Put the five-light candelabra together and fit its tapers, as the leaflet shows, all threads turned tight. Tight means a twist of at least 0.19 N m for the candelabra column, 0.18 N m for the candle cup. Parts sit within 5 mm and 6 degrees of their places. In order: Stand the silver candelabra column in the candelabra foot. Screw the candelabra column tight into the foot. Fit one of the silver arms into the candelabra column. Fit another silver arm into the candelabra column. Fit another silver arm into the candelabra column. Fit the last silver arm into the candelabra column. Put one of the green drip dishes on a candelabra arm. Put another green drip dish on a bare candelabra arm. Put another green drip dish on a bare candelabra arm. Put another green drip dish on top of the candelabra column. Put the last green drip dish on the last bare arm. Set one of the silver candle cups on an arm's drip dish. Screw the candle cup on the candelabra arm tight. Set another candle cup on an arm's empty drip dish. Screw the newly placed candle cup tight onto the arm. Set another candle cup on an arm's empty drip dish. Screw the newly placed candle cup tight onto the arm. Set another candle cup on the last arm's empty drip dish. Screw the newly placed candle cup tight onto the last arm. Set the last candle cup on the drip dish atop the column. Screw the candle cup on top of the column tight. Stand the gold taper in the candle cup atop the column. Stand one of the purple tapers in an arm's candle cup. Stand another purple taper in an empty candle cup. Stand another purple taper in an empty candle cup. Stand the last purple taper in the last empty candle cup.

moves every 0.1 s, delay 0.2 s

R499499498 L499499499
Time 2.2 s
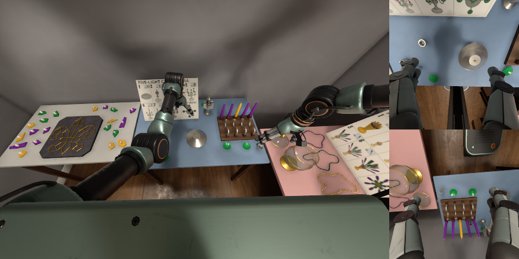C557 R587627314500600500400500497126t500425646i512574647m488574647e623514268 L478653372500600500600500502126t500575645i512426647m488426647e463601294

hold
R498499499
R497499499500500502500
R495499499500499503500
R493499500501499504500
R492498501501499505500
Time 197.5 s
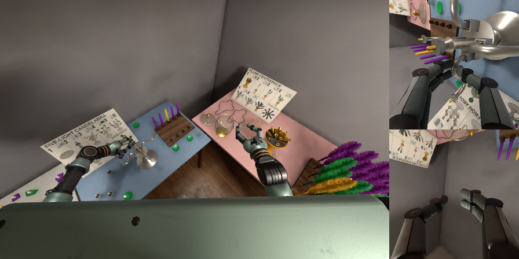C557 R558629334490525596402517485023t500480645i512520647m488520647e577620199 L403683338543569559455572448003t500511644i512491646m488491646e391615230

Lt500501500i500499500m500499500
Lt500502500i500498500m500498500
L501500499t500503500i500497500m500497500
Lt500504500i500497500m500497500
Lt500508501i500492500m500492500
Lt500506501
hold
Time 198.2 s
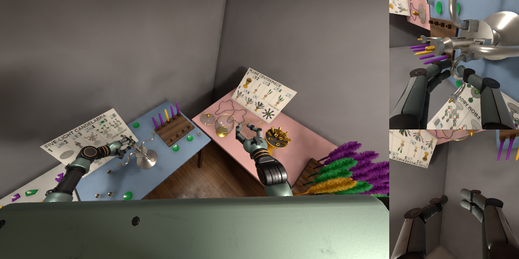C557 R558629334490525596402517485023t500480645i512520647m488520647e577620199 L403683338543569559455572448011t500514645i512487646m488486647e391615230

Lm500498500
Lt500501500
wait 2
L498494495
L494489491
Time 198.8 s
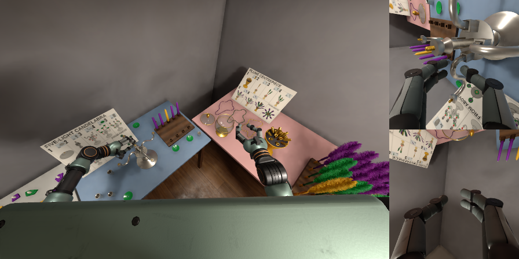C557 R558629334490525596402517485023t500480645i512520647m488520647e577620199 L403683338543569559455572448023t500521645i512480646m488480647e391615230

L491485487
L490482484501501501500
L491478479501505505500
L494476476500509508500
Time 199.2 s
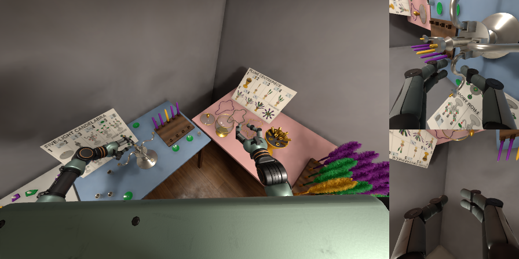C557 R558629334490525596402517485023t500480645i512520647m488520647e577620199 L401679335542569559455572448024t500521645i512480646m488480647e386611227

L498482482500507506500
hold
hold
hold
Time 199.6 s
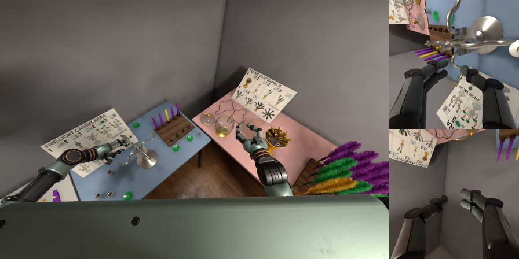C557 R558629334490525596403517485023t500480645i512520647m488520647e577620199 L398671327541572555445568452024t500521645i512480646m488480647e375596222

hold
hold
L510492481499514510500t500509500i500492500m500492500
L521487464499527520500t500517500i500483500m500484500
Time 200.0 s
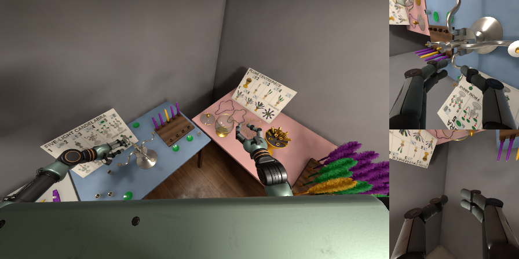C557 R558629334490525596402517485023t500480645i512520647m488520647e577620199 L398671326542572555445568452024t500521645i512480646m488480647e375596222

L529492454496532522500t500520500i500480500m500480500
L530503452493531519500i500485500
L519515449490523516500
L506526448489513512500t500503500
